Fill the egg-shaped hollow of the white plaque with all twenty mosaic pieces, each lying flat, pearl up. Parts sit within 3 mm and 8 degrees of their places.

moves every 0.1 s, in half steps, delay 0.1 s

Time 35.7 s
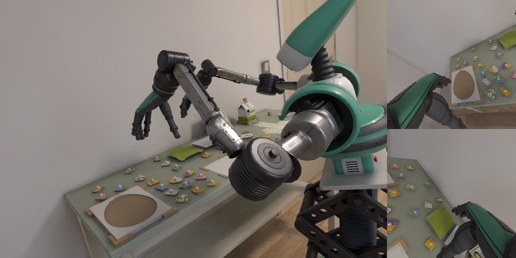C516 R490571546500600501414499550096t515488623i521606624m504606625r487607622l472604602e581556570 L468554434499600500586501449096t515512623i521394624m504394625r487393622l472396602e523560366

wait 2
Li501500500r500511501l500502501
Li502500500m501500500r500542494l502524507
Li502500500m502500500r502564467l506554496
Lr503552448l507562468
Lr502524453l504538454
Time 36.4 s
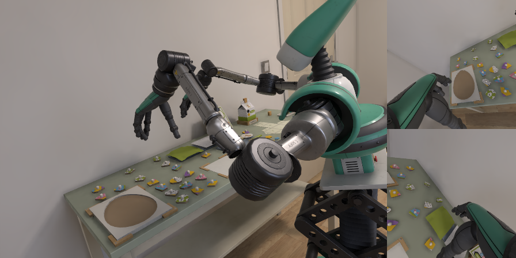C516 R490571546500600501414499550096t515488623i521606624m504606625r487607622l472604602e581556570 L468554434499600500586501449096t515512623i523394624m505394625r488449604l476436606e523560366

Li501500500l502512463
Ll500499483
Lr500500498
R500496500e504490501 L500502500r500500498
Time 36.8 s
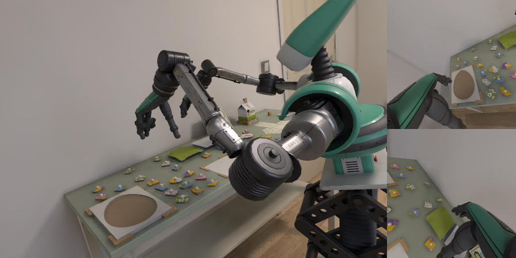C516 R490571546500600501414499550096t515488623i521606624m504606625r487607622l472604602e581556570 L468554434499600500586501449096t515512623i524395624m506394625r490460567l478461561e523560366

R502486498e508472502 Lr500500499l501500499e510488492
R502474498e513454499 Le517476487
R502468498e515446497 Le522466482
R502462498e515442495 Le527456479
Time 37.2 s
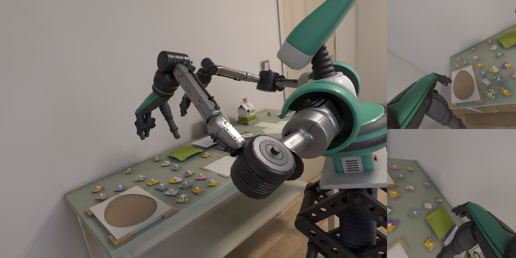C516 R490567546500600501414499550096t515488623i521606624m504606625r487607622l472604602e583548570 L468554435499600500586501449096t515512623i524395624m506394625r490460566l479461560e526556364

R502466500e513446495 Le527458479
R500464500e512448492 Le524458483
R500472500e510452492 L500500500e524458483
R498476500e510460494 Le520464486
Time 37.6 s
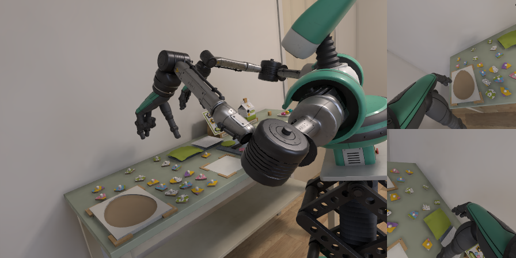C516 R490560546500600501414499550096t515488623i521606624m504606625r487607622l472604602e586537569 L468554435500600500586501449096t515512623i524395624m506394625r490460566l479461560e531547361

R500486502e507472495 Le512476490
Re502486498
R498502502
hold
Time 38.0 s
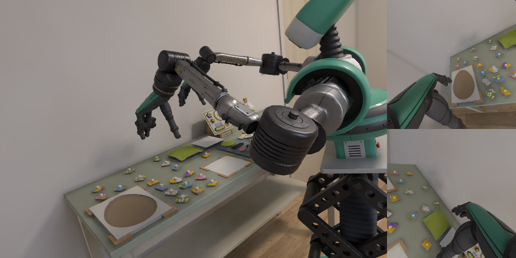C516 R490558546500600501414500550096t515488623i521606624m504606625r487607622l472604602e586533568 L468554434500600500586501450096t515512623i524395624m506394625r490460566l479461560e532544359

hold
hold
R502496498 L505496503t500497501i500506501m500503500
L508498512500502500500t500492501i500512501m500508500
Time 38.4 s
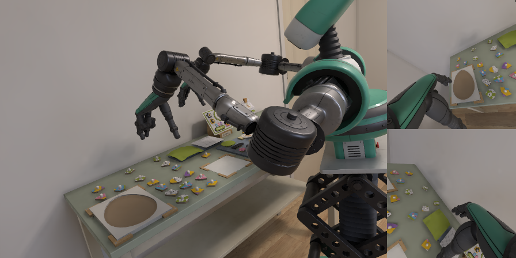C516 R490558546500600500414499550096t515488623i521606624m504606625r487607622l472604602e586533568 L468554435500600500586501450096t515512623i524395624m506394625r490460566l479461560e532544360

L509500523500506500500t500488501i500514501m500512500
L513502532500508500500t500489500i500512500m500512500
L519504543500510500500t500489500i500511500m500512500
L525508553500510500500t500487500i500511500m500512500
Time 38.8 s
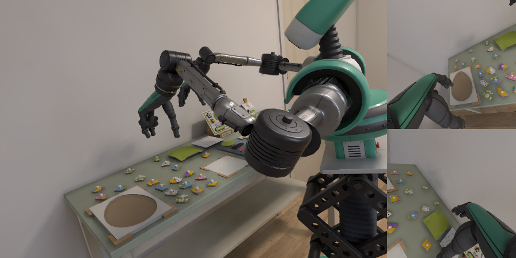C516 R490558546500600501414499550096t515488623i521606624m504606625r487607622l472604602e586533568 L470555440500600500584501446075t515499624i524411626m506407625r490460566l479461560e529547362

L528514557500512500500t500486500i500512500m500512500
L526520559500514500500t500488500i500512500m500512500
L524526557500514500500t500489500i500512500m500512500
L525534553500514500500t500490500i500513500m500512500
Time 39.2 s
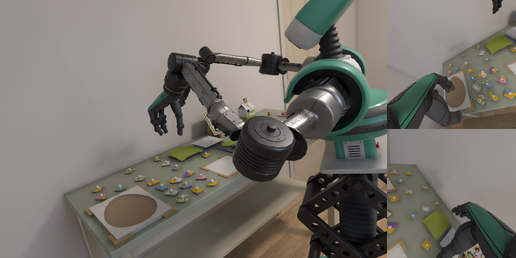C516 R490558546500600501414499550096t515488623i521606624m504606625r487607622l472604602e586533568 L475558451500600500579500439045t515484624i524426626m506422625r490460566l479461560e523551368

L522540548500514500500t500491500i500506500m500512500
L521544544500514500500t500490500i500506500m500505500
L518550539500512500500t500497500m500505500
L517554534500512500500t500496500m500503500
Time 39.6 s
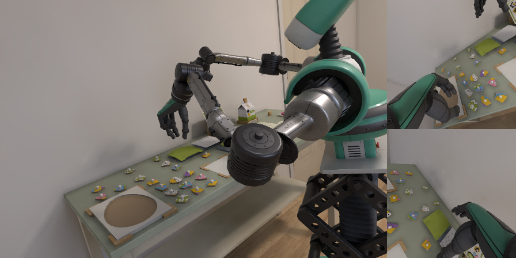C516 R490558546500600501414499550096t515488623i521606624m504606625r487607622l472604602e586533568 L480566461500600500573500431023t515473624i524436626m506434625r490460566l479461560e521555371

L514556530500514500500i500502499m500502499
L513560525500514498500t500496499i499502499m500502499r500499498l500500498
L512562521502514498500t500499500i499500500m501500500r500499500l500500499
L510564519502514500500t500497499i500501500m500502500r500500499l500500499e508506493
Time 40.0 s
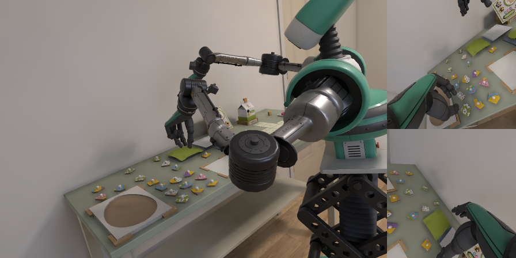C516 R490558546500600500414499550096t515488623i521606624m504606625r487607622l472604602e586533568 L482579467500600500566500425017t515470624i523439625m506437625r490460565l479461559e522559372

L507564514500512500500r500500498l500500498
L506564511500512500500t500499500i500499500m500500501r500500501l500500501
L505564507500512500500i500498500m500499500
L503562505502512500500t500501501r500500502
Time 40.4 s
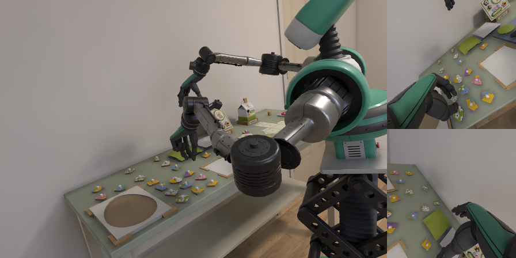C516 R490558546500600500414499550096t515488623i521606624m504606625r487607622l472604602e586533568 L484592470500600500559500419015t515468624i523438625m506438625r490460565l478461558e523561371

L503556503502512500500
L502548502500510500500
L502536500500508500500
L500528500500506500500
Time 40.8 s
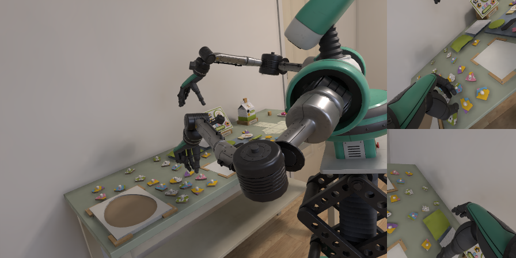C516 R490558546500600501414499550096t515488623i521606624m504606625r487607622l472604602e586533568 L484603471500600500552500415017t515469625i524437625m506437625r490460566l478461560e524563370

L500520500
L500514500500502500500
hold
hold
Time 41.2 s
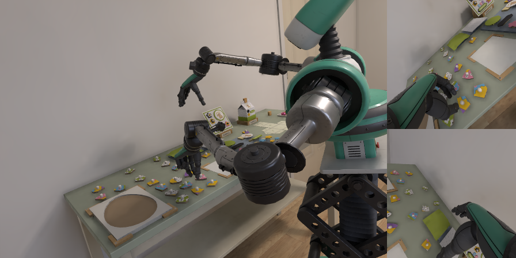C516 R490558546500600501414499550096t515488623i521606624m504606625r487607622l472604602e586533568 L484607471500600500550500413017t515469625i524437625m506437625r490460566l478461560e525564370

hold
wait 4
L500502500
L500506500
L500510502
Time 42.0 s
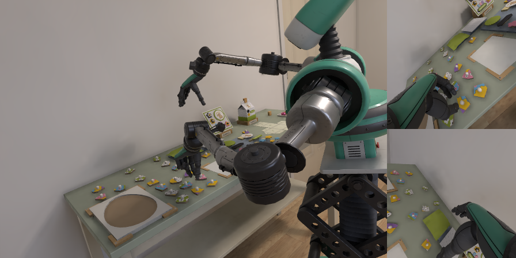C516 R490558546500600500414499550096t515488623i521606624m504606625r487607622l472604602e586533568 L484608471500600500550500413017t515469625i524437625m506437625r490460566l478461560e525564370

L500512502
L500512500500500502500
L498512500
L498512500
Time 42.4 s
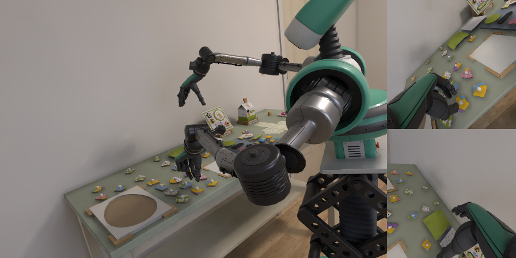C516 R490558546500600500414499550096t515488623i521606624m504606625r487607622l472604602e586533568 L484610471499600500550500413017t515469625i524437625m506437625r490460566l478461560e525565370

L500512502
L500512502
L500512500
L500510500
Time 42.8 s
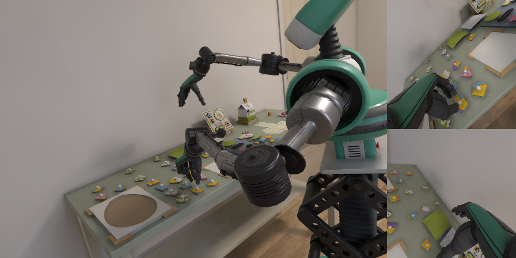C516 R490558546500600501414499550096t515488623i521606624m504606625r487607622l472604602e586533568 L483612471500600500550500414017t515469625i524437625m506437625r490460566l478461560e525566370

L500510500
L500510500
L500512500
L500512500
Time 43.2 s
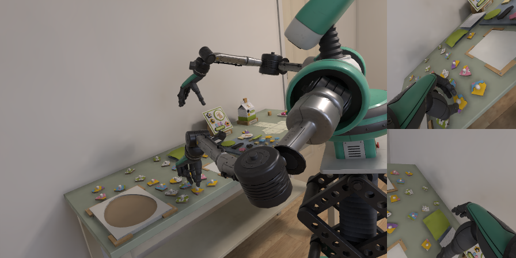C516 R490558546500600501414499550096t515488623i521606624m504606625r487607622l472604602e586533568 L483615471500600500550500414017t515469625i524437625m506437625r490460566l478461560e525566370

L500512500
L500512498
L500512498
L500510500
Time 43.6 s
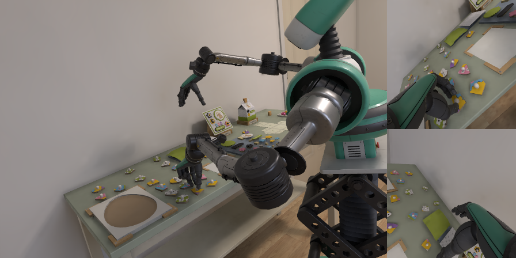C516 R490558546500600500414499550096t515488623i521606624m504606625r487607622l472604602e586533568 L483618471499600500550500414017t515469625i524437625m506437625r490460566l478461560e525567370

L500510500
L500510500
L502510500
L502508500
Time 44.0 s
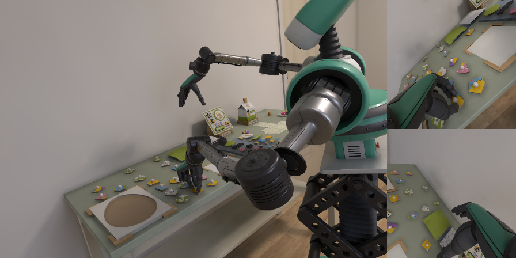C516 R490558546500600501414499550096t515488623i521606624m504606625r487607622l472604602e586533568 L483620471499600500550500414017t515469625i524437625m506437625r490460566l478461560e526568371

L500500500
hold
L500500500
hold
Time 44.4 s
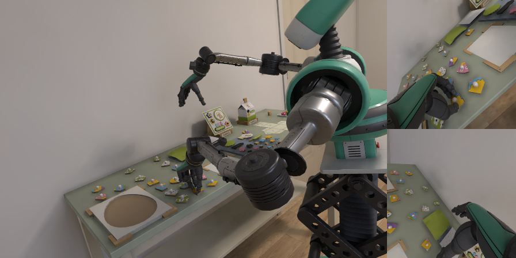C516 R490558546500600500414499550096t515488623i521606624m504606625r487607622l472604602e586533568 L483620471500600500550500414017t515469625i524437625m506437625r490460566l478461560e525568371

hold
hold
L502498498
L504496499
L504498499
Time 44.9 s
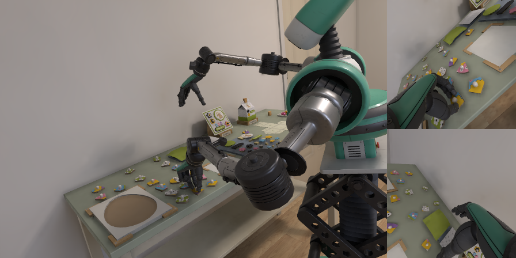C516 R490558546500600500414499550096t515488623i521606624m504606625r487607622l472604602e586533568 L484620471500600500550500413017t515469625i524437625m506437625r490460566l478461560e526568370

L500502498
L500504500
Lt500497500i500502500m500502500
Lt500494500i500504501m500504501
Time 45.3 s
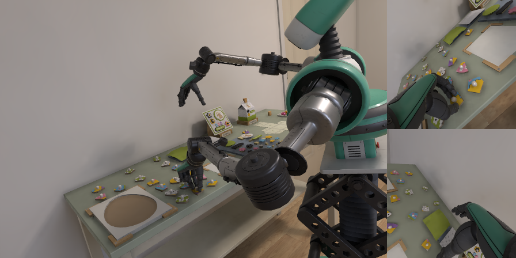C516 R490558546500600501414499550096t515488623i521606624m504606625r487607622l472604602e586533568 L484620471499600500550500414017t515469625i524437625m506437625r490460566l478461560e526568370

hold
Lt500494500i500505500m500505500
Lt500497499i500503499m500502499
Lt500495499i500503499m500502499r500500498l501500498
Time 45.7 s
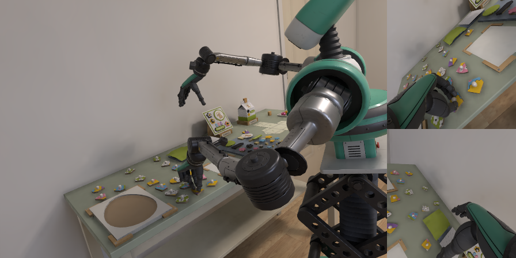C516 R490558546500600501414499550096t515488623i521606624m504606625r487607622l472604602e586533568 L484620471499600500550500414007t515464625i524442626m506442626r490460566l478461560e526568370

Lt500496498r500500497
L500498500t500495498i500503499m500503499l501500497
L498490500r500500497
L495470497500496500500t500496499l500499498
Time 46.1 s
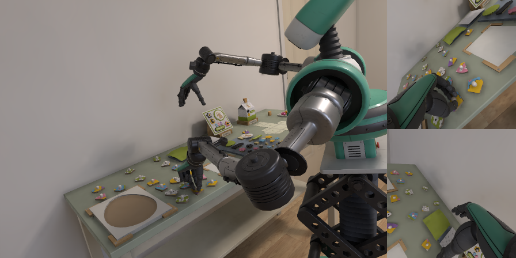C516 R490558546500600500414499550096t515488623i521606624m504606625r487607622l472604602e586533568 L484619471500600500550500414005t515463624i524444625m506442625r490460563l479461557e526568370

L484454490500490500500r500499498
L449448470500478500500
L411454448500466500500
L386472432500460498500
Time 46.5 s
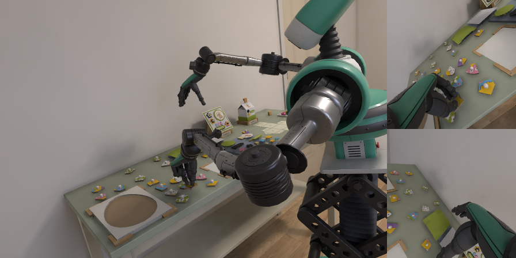C516 R490558546500600500414499550096t515488623i521606624m504606625r487607622l472604602e586533568 L474610465500600500562500422005t515463624i524444625m506442625r490459561l479460556e525564369

L377488428500458498500
L377496428500458500500
L377498428500460502500
L377500428500460502500
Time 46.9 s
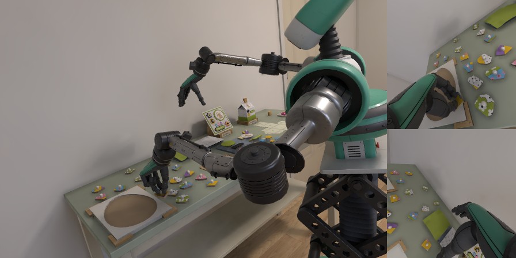C516 R490558546500600501414499550096t515488623i521606624m504606625r487607622l472604602e586533568 L449608450501600501582500443005t515463624i524444625m506442625r490459561l479460556e524564371

L379502428498460502500
L386508432498460502500
L400518441498466502500e471508547
L438530464500478502500
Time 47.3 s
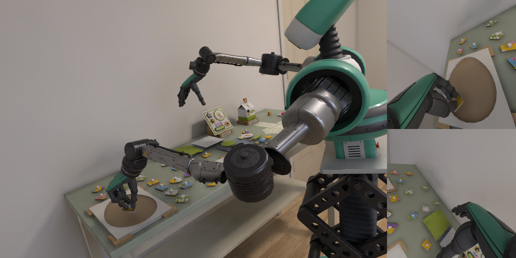C516 R490558546500600501414499550096t515488623i521606624m504606625r487607622l472604602e586533568 L426610437502600501594498467005t515463624i524444625m506442625r490459561l479460556e518567380

L474532486500490502500
L496524499
L500510500498498502500
hold
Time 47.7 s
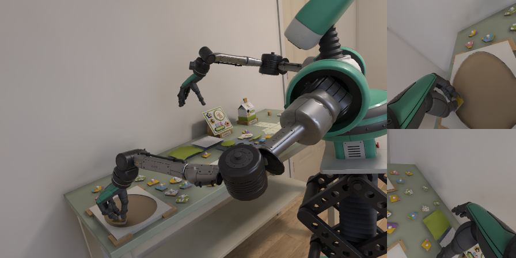C516 R490558546500600501414499550096t515488623i521606624m504606625r487607622l472604602e586533568 L422615435501600500596499472005t515463624i524444625m506442625r490459561l479460556e517569383

L502500502500500502500
hold
L500498500
hold
hold
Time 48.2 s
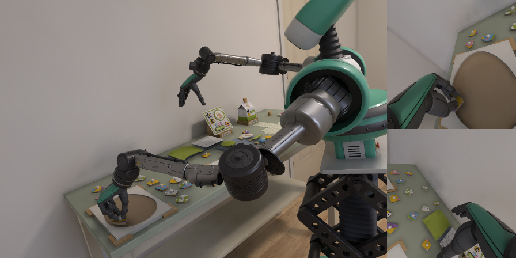C516 R490558546500600501414499550096t515488623i521606624m504606625r487607622l472604602e586533568 L422615435501600500596500472005t515463624i524444625m506442625r490459561l479460556e517569382

hold
L504500499500500502500
L507502495500498502500
L505508495500498502500
L503514497
